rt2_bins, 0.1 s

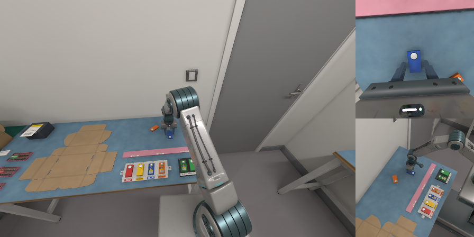R 601 178 31, 0 1 -100, -7 100 1, 48. Base. Camera 6 146 734, 73 -4 -68, -5 -100 0

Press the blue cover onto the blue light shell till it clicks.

0 128 128 124 128 128 128 144 128 128 128
